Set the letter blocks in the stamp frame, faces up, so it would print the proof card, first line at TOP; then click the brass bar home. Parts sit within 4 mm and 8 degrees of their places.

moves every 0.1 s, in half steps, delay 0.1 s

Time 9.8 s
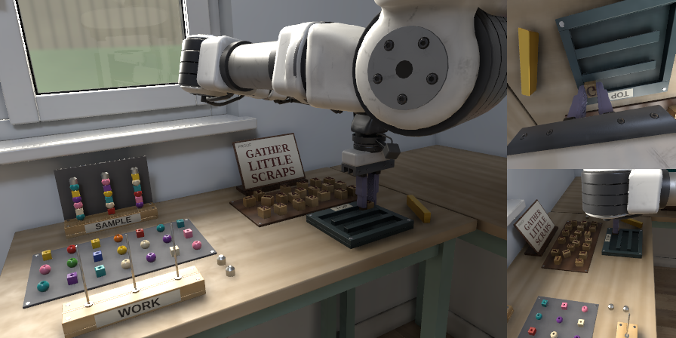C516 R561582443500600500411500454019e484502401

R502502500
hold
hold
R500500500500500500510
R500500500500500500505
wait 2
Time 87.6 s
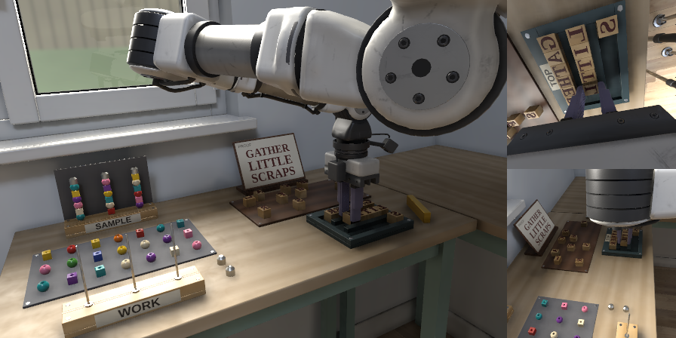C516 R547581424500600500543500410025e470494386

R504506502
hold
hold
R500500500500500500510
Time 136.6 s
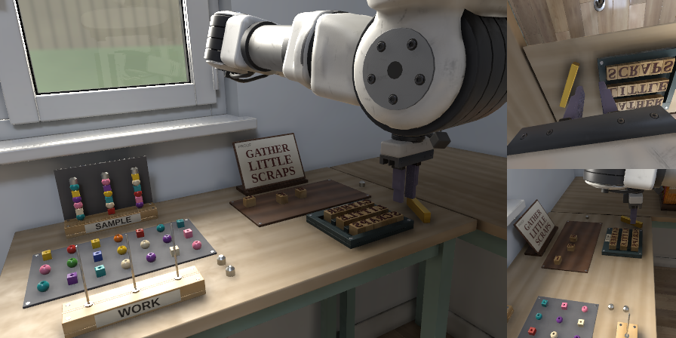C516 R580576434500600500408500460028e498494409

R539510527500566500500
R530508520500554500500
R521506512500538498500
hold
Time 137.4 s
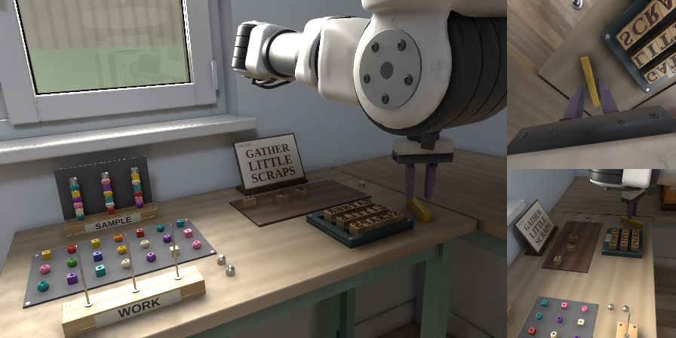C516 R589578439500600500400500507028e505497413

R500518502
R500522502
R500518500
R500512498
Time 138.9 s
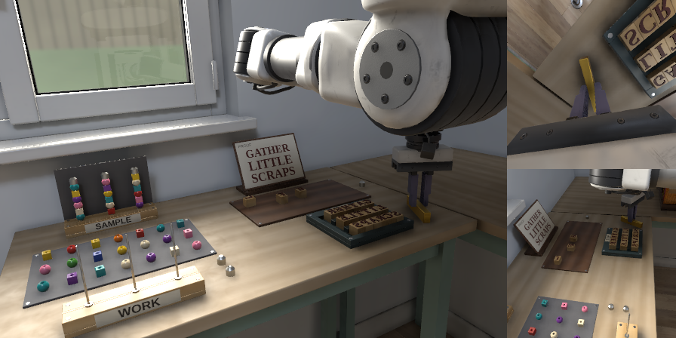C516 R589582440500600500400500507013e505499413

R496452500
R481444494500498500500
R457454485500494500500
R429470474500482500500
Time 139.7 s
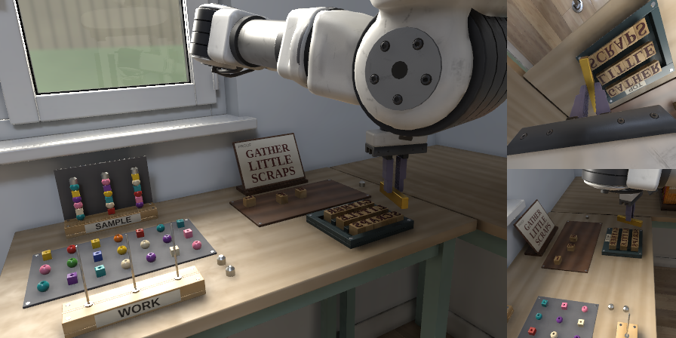C516 R567571431501600500401501485013e482489398

R396500460500464500500
R406506463498466500500
R417512468498472502500
R440514477500482502500
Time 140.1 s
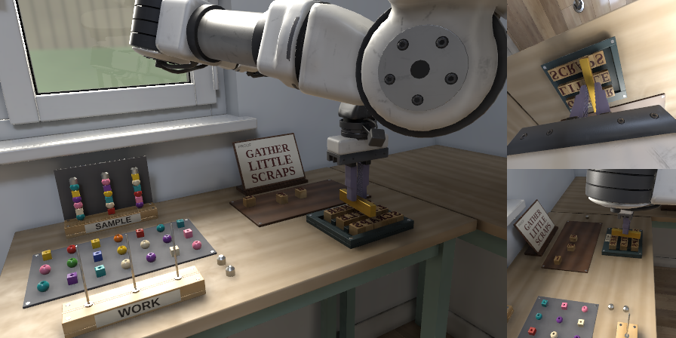C516 R546571423501600500408501461013e467487381

R461510485
R483506492
hold
hold
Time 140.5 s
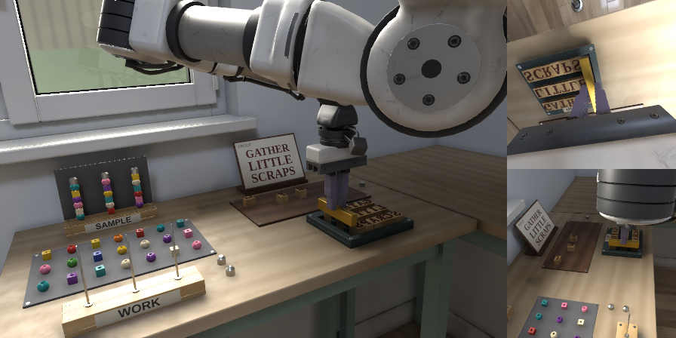C516 R539573420500600500410500456013e464487377

hold
R500502500
R500504500
R502508500
R502510500
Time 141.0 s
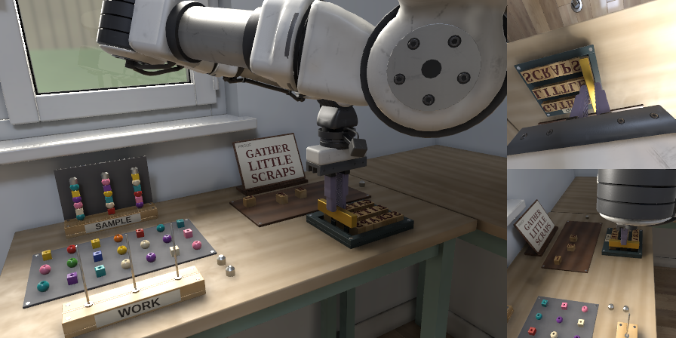C516 R539574420500600500410500456013e464488377

R500512500
R500510500
R500510500
R500512500
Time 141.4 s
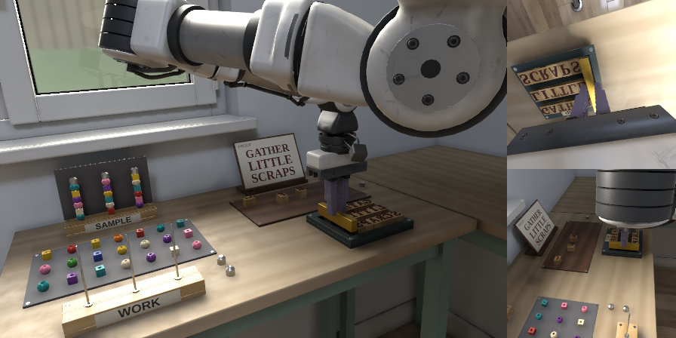C516 R539576421500600500410500456013e464489378

R500512500
R500512500
R500510500
R500506500
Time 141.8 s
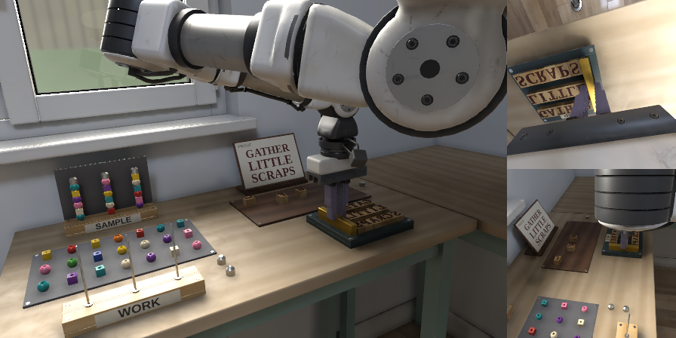C516 R539579421500600500410500456013e464490378

R500502500
hold
hold
R500502500500500500510
R500502500500500500506
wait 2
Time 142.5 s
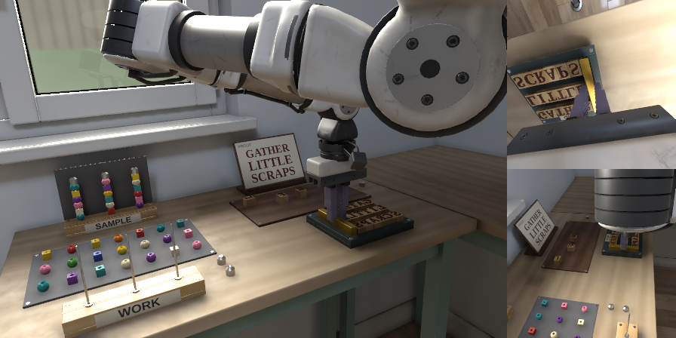C516 R539580421500600500410500456021e464491378

hold
hold
hold
hold
R498494500
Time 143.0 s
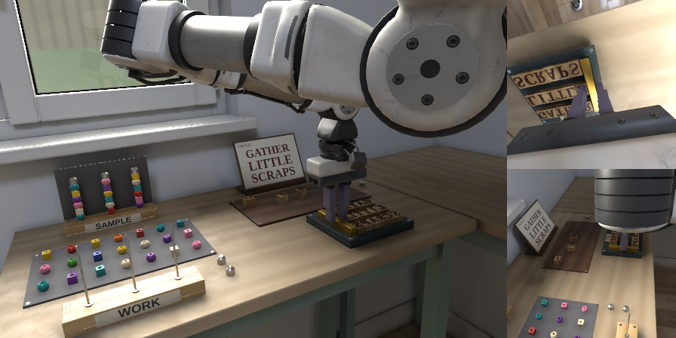C516 R539580421500600500410500456019e464491378

R498486500500500500481
R498486500
hold
hold
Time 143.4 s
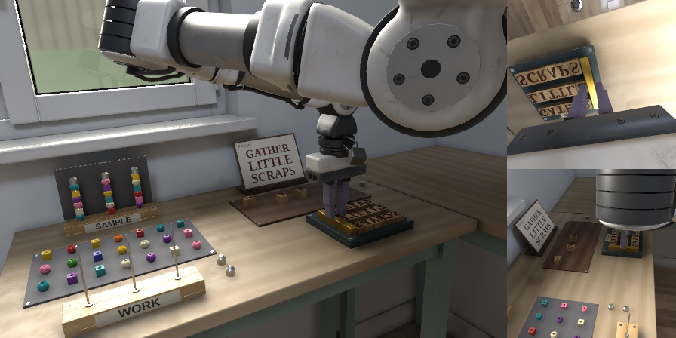C516 R538577420500600500410500456004e464489377

hold
hold
R500502500
R500508500
R500514500
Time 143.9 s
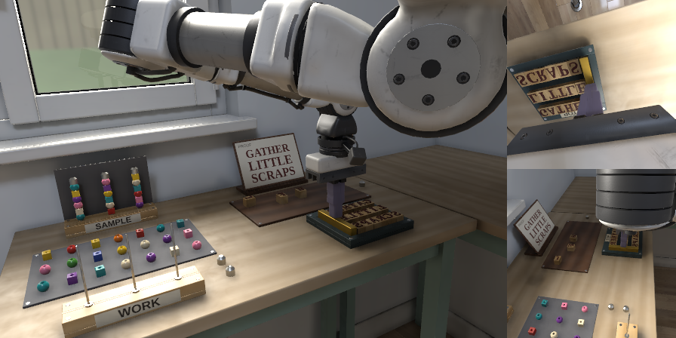C516 R538578420500600500410500456000e464490377

R500514500
R500516500
R500522500
R500526500
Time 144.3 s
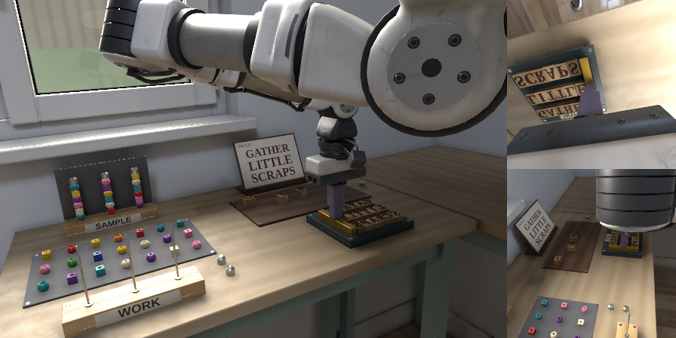C516 R538579421500600501410500457000e464490378

hold
hold
R500500498
R500470498500498500540
R503428494500500500540
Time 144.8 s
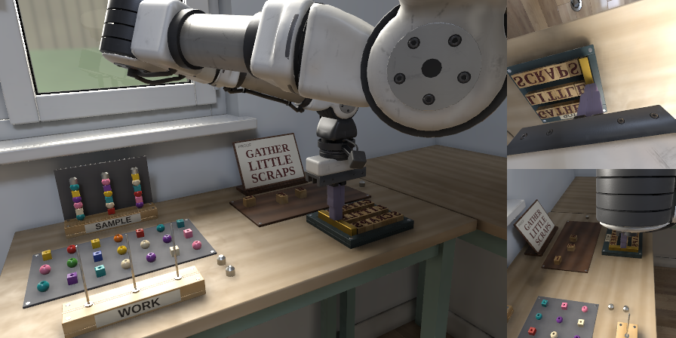C516 R538579420500600500410500456000e464489377

R506398487502500500540e495450473
R511396475500500500540
R514408467500500500540
R514430467500500500540
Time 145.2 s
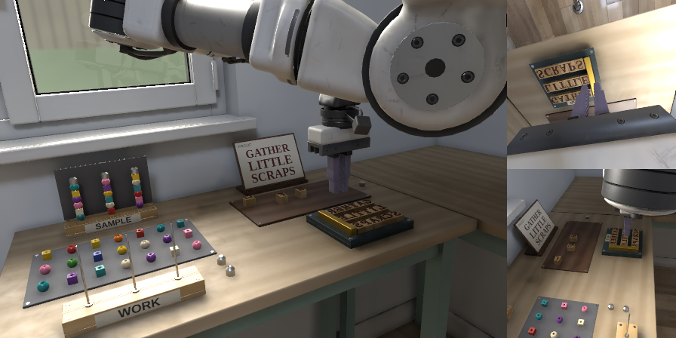C516 R540559417500600501410501456025e463479372

R511450475500500500540
R506474487498500500540
R502492496498500500540
R500500500500500500535
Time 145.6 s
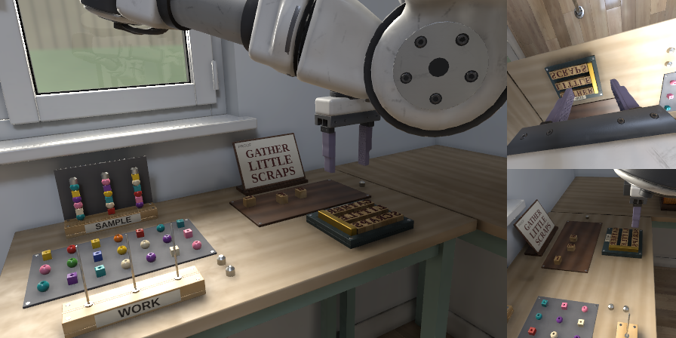C516 R542550412500600501410501456082e463475370

hold
hold
hold
hold
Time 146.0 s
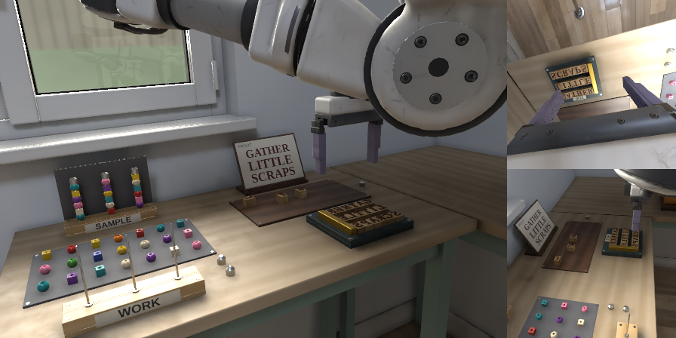C516 R542550413500600501410501456110e463475369

hold
hold
hold
hold
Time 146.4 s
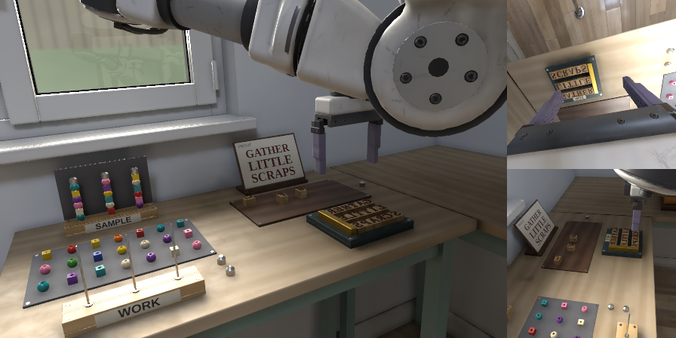C516 R542550413500600501410501456110e463475369

hold
hold
hold
hold
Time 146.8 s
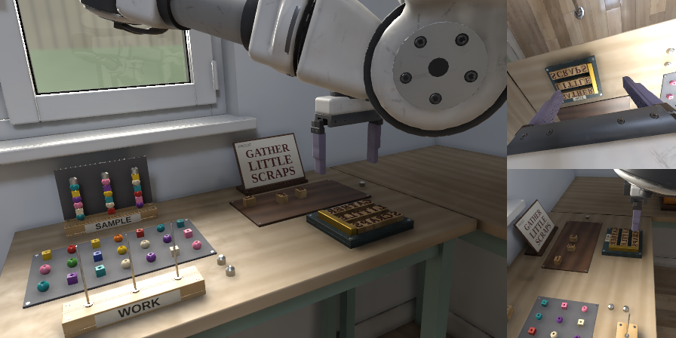C516 R542550413500600501410501456110e463475369

done
